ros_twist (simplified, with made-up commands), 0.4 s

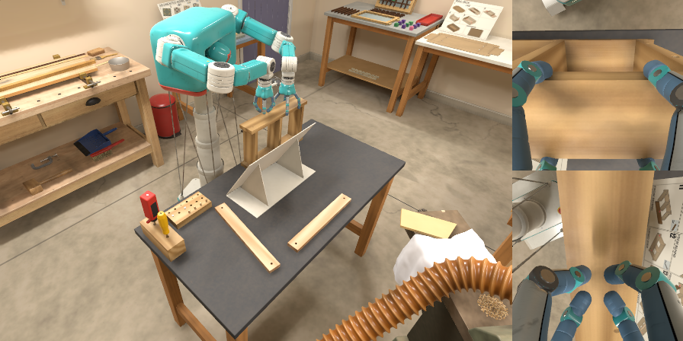R 396 -114 278, 0 0 -100, 38 -93 0, 21, tips 0 -17 123, 17 0 123, 0 17 123, -17 0 123. L 459 26 237, 0 -1 -100, -38 92 -1, 108, tips 0 58 124, 57 0 124, 0 -64 125, -63 0 124. Base. Camera 856 -1351 1033, -28 71 -65, 93 38 1

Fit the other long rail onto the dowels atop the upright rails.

right_twist: {linear: {x: -0.003, y: -0.055, z: -0.001}, angular: {x: 0.00, y: 0.00, z: -0.04}}
right_gripper: {position: 0.042}
right_thumb: {thumb_x: 0.000, thumb_y: -0.032, thumb_z: 0.000}
right_index: {index_x: 0.032, index_y: 0.000, index_z: 0.000}
right_middle: {middle_x: 0.000, middle_y: 0.032, middle_z: 0.000}
right_ring: {ring_x: -0.032, ring_y: 0.000, ring_z: 0.000}
left_twist: {linear: {x: 0.000, y: -0.001, z: 0.001}, angular: {x: 0.00, y: 0.00, z: 0.00}}
left_gripper: {position: 0.068}
left_thumb: {thumb_x: 0.000, thumb_y: 0.081, thumb_z: 0.016}
left_index: {index_x: 0.112, index_y: 0.000, index_z: 0.046}
left_middle: {middle_x: 0.000, middle_y: -0.121, middle_z: 0.034}
left_ring: {ring_x: -0.121, ring_y: 0.000, ring_z: 0.040}
cmd_vel: {linear: {x: 0.000, y: 0.000}, angular: {z: 0.000}}
